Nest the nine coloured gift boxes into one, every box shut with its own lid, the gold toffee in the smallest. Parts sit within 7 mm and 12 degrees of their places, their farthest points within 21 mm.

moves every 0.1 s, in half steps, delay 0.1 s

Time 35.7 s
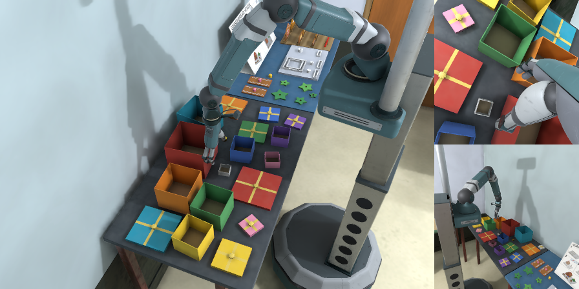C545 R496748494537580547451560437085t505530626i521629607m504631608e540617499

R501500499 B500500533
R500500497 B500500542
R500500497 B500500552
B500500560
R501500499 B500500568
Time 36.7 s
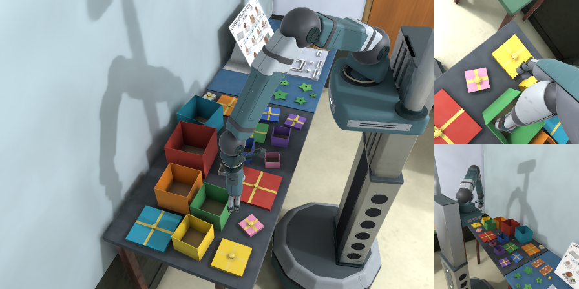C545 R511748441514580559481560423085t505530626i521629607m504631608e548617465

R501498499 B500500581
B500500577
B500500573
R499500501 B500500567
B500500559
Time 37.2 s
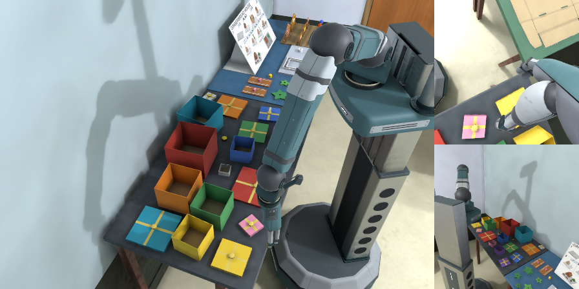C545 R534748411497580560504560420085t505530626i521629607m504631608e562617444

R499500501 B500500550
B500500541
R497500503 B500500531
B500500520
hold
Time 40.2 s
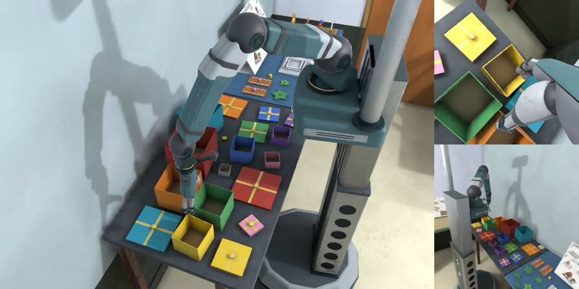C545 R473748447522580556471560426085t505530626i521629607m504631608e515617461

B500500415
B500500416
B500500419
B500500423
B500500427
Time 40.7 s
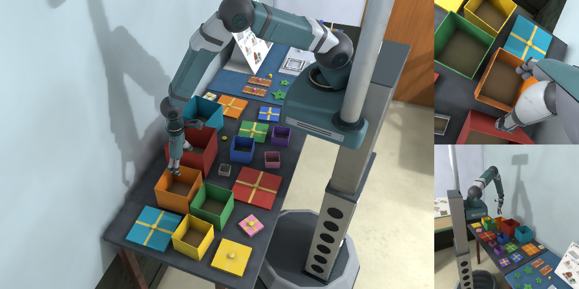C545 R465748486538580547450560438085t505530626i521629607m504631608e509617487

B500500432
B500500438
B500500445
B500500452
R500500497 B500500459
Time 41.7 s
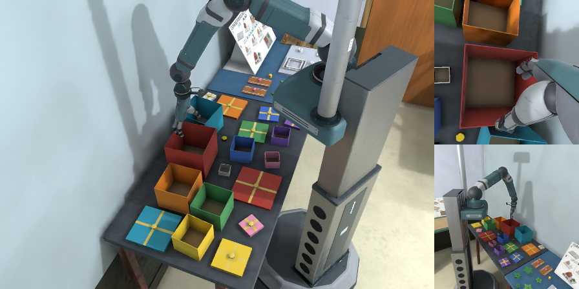C545 R469748529551580532433560457085t505530626i521629607m504631608e512617518

hold
hold
hold
R503488506500504500500
R504478513500510500500
R506482524500518500500
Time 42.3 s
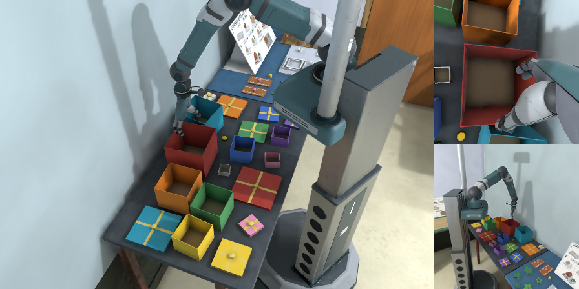C545 R470746529552580531432560458085t505530626i521629607m504631608e512617518

R508496533500526500500
R508506541500532500500
R509514546500536500500
R511518547500538500500
R509518549500538500500
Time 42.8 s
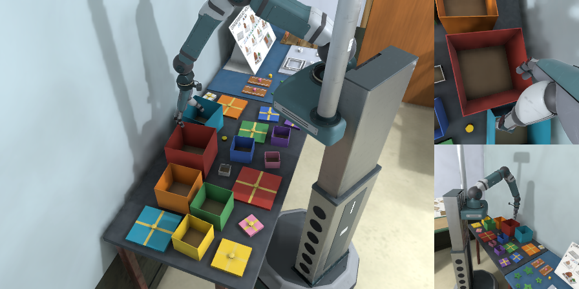C545 R472747538558580516423560478085t505530626i521629607m504631608e514616524

R506516548500538500500
R508518547500536500500
R508518547501536501500
R508518550501538501500
R508518550500538500500
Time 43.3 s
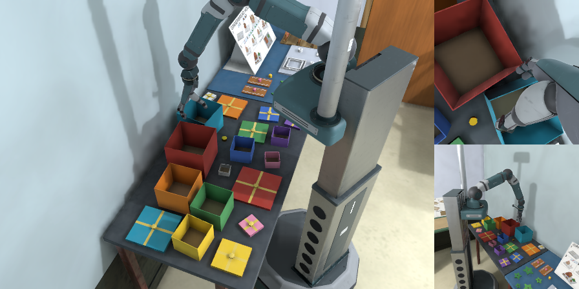C545 R474751550560580496420560505085t505530626i521629607m504631608e515621533

R508518550500536500500
R506518551500536500500
R505516550501536501500
R504516545501534501500
R502514541500530500500
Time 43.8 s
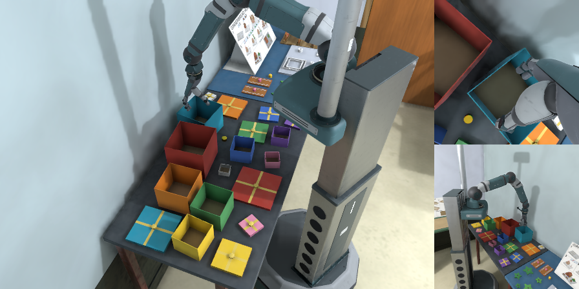C545 R475756562555580476427560532085t505530626i521629607m504631608e516626542

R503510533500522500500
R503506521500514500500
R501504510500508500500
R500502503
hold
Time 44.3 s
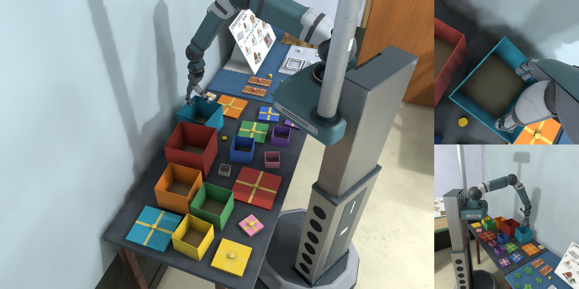C545 R476758568551580468433561542085t505530626i521629607m504631608e518630547

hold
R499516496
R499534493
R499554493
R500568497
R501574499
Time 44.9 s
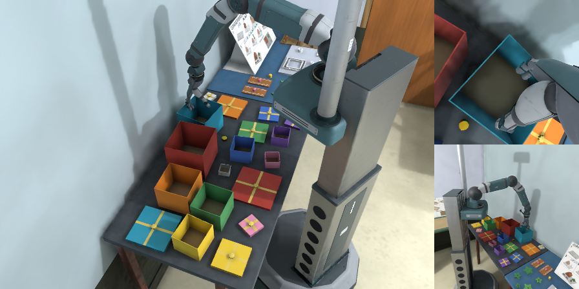C545 R475765567551579468433561542085t505530626i521629607m504631608e516635547

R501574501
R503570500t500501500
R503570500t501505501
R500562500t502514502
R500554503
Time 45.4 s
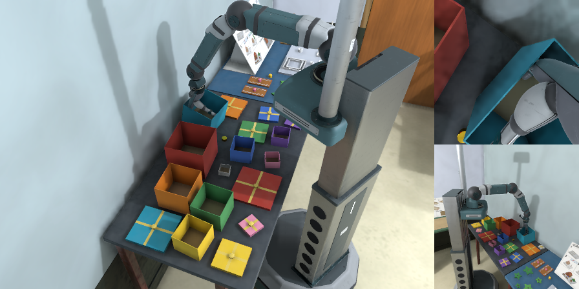C545 R476780567553578467434562542096t502493622i521629607m504631608e514651549

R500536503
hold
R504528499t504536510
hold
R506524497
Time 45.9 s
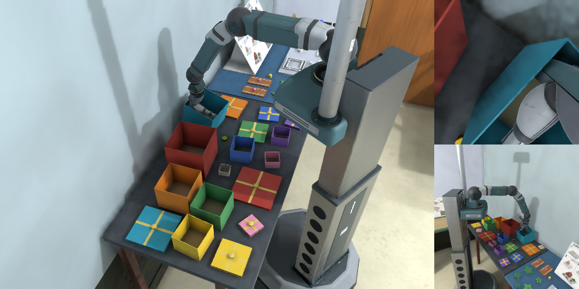C545 R475784567553578467434563542096t501480616i521627608m504627609e514655549

R506510497
R506496497
R504480499
R501466501t504531509
R499458501t503520506
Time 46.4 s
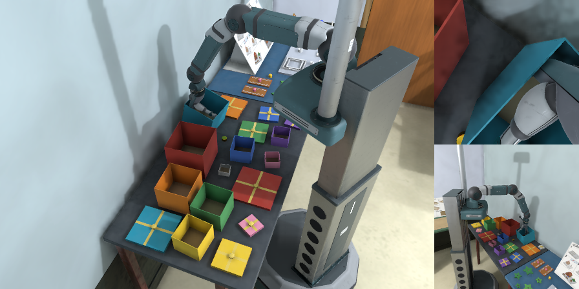C545 R476781567553578467434562542096t502489621i521629607m504630608e514651549

R499464501t503511503
Rt503504501
Rt503502500
Rt502504501
R500500500500500500500t503505501
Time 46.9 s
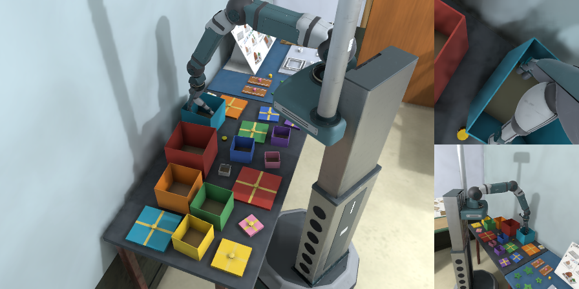C545 R475775567551579468433561542096t505508626i521629607m504630608e514644548

R500494500t504506501
R501478499t504506501
R503468500501500501500t503505501
R501478501
Rt501502500
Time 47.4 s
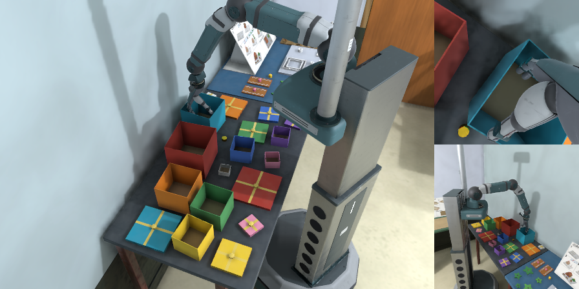C545 R475771567551580468432560542096t509514627i521629607m504630608e515640548

hold
hold
Rt493493497
Rt493492497
Rt495505499
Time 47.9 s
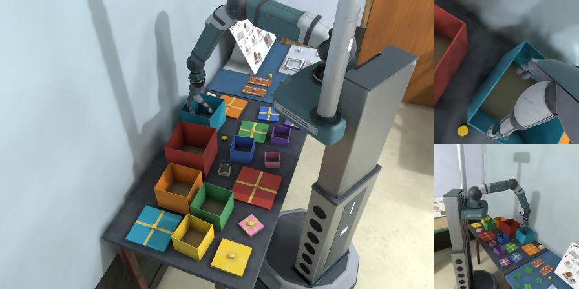C545 R475770567551580468432560542096t509515627i521629607m504630608e515640548

R500500500t500517501
Rt502519501
hold
Rt501505500
Rt499500500
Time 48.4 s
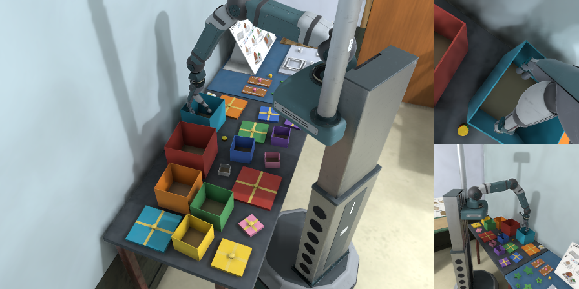C545 R475770567551580468432560542087t505528626i521629607m504630608e515640548

hold
Rt500499500
Rt501501500
hold
R501500501500498500500
R509504516500494500500
R516510532500490500500
R520530536500490500500
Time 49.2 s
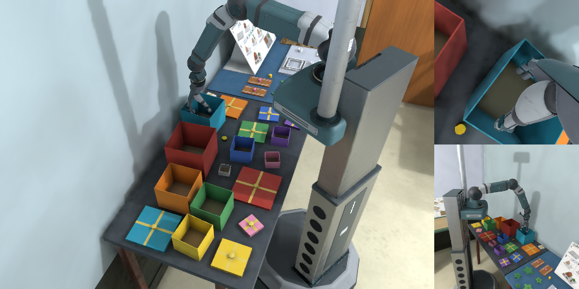C545 R477771569552580470431560540085t506529626i521629607m504630608e515640549

R518550532500492500500
R511560517
R503558506500498500500
R500550500
R500540500
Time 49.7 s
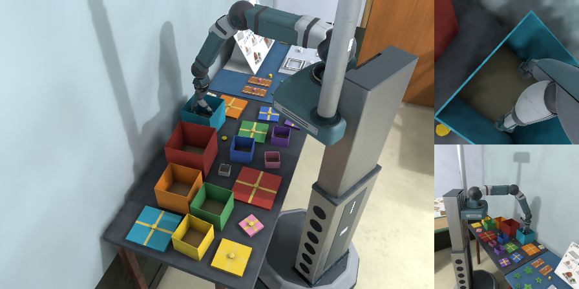C545 R479785575554579472430561537085t506529626i521629607m504630608e516654553

R500522500
hold
R500500500
hold
Rt501505499
Rt499490499
Rt499491499
Rt498488500
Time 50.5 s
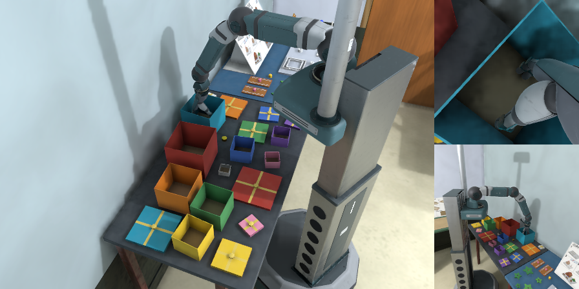C545 R479788575554580472429560537084t506531626i521629607m504630608e516657553

Rt498486499
Rt497484499
Rt497485498
Rt497486498
Rt499485497
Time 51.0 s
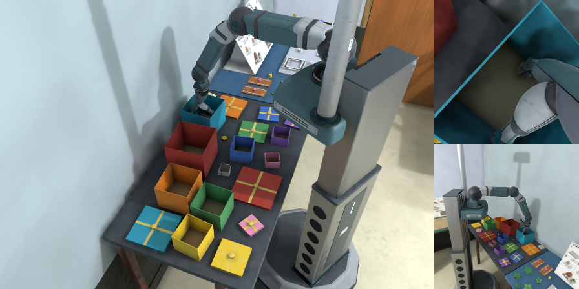C545 R479788575554580472429560537096t502509625i521629607m504630608e516657553

Rt501486498
Rt502486498
Rt501487498
Rm500503498
R501498499
R501486499
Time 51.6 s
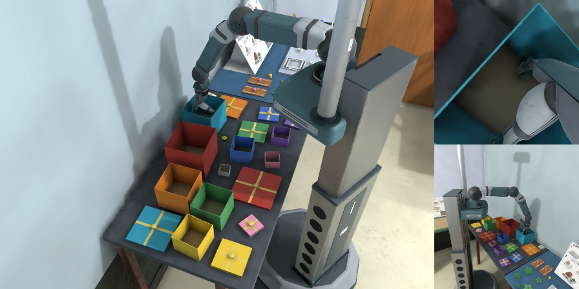C545 R479787575553580472429560537096t502506624i521629607m504628610e516656553

R499468499
R497442494
R498424489
R497406481500498500500
R494398476
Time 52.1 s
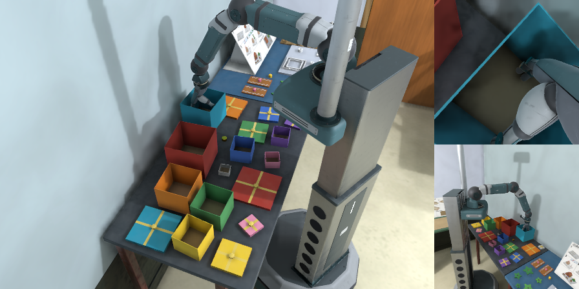C545 R479775573553580472429560537096t502505624i521629607m504628611e516646552

R494394473
R493394471
R493396466499498499500
R489404456499496499500
R486428434500494500500
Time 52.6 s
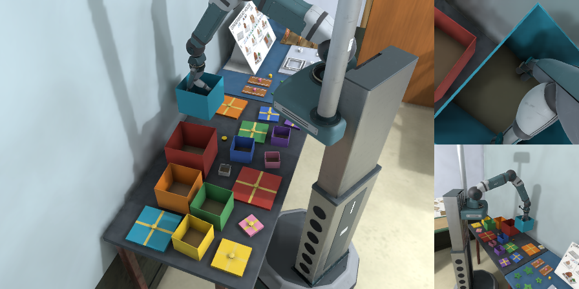C545 R477747565554580473428560536096t502505624i521629607m504628611e520622545

R481456411500494500500
R480480399499494499500
R478494396499492499500
R478500396500492500500
R478502396500492500500
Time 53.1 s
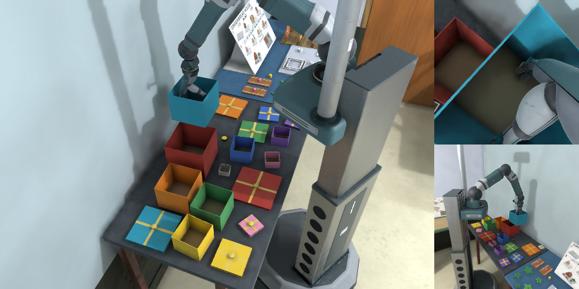C545 R472739541556580477426560531096t502505624i521629607m504628611e519611531

R480510407500492500500
R482518421500494500500
R488520443500496500500
R492516461
R497510481500498500500
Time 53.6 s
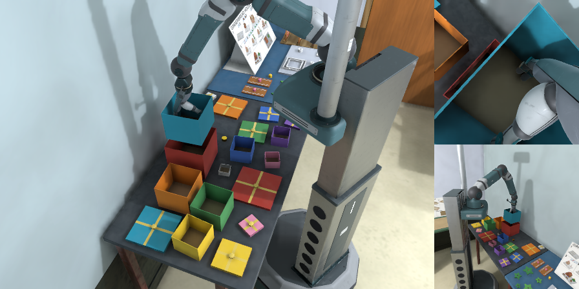C545 R468743520557580480425560527096t502505624i521629607m504628611e515613518

hold
hold
hold
hold
R499520499
R497546497
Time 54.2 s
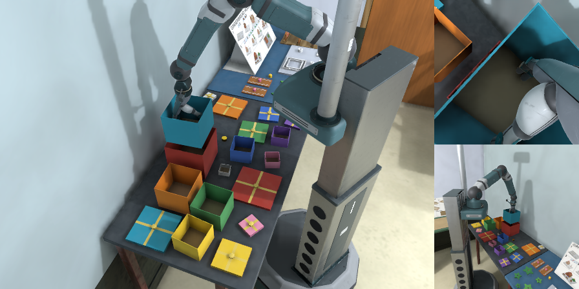C545 R468744519557580480425560526096t502505624i521629607m504628611e514614517

R497568497
R499580499
R500586500
R500588500500502503500
R500588500
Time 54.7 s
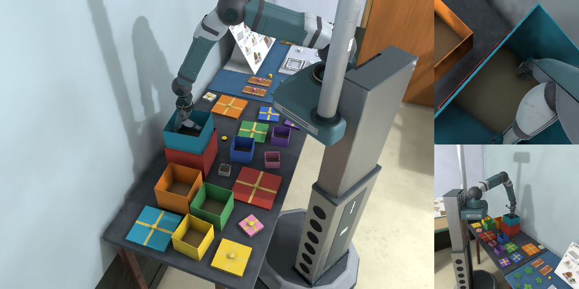C545 R468764518558579480425561526096t502505624i521629607m504628611e507628517

R500586500
R499576501
R499568501
R500552500
R501536499
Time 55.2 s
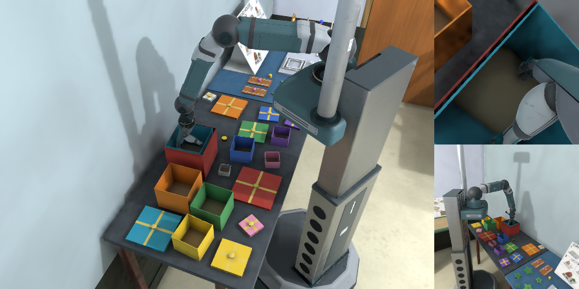C545 R467784518557580480425560527096t502505624i521629607m504628611e503646518

R500518500
hold
hold
hold
hold
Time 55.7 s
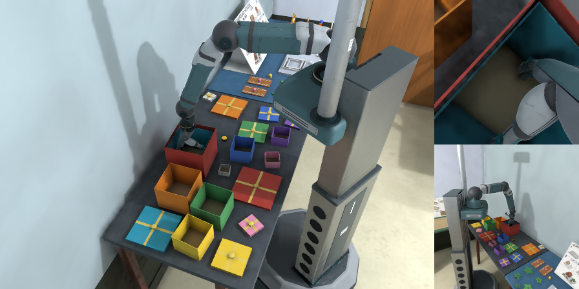C545 R467787518556580480424560527096t502505624i521629607m504628611e503651518

Rt497496498i502494507m500494508
Rt498497498
Ri501490508
Ri500485508
Ri499484508
Ri499486506
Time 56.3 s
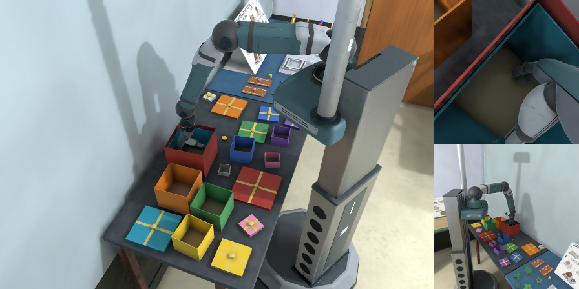C545 R467788518556580480424560527096t500502622i523619616m504622618e503651518

Ri499486505
Ri499485505
Ri499488504
hold
hold
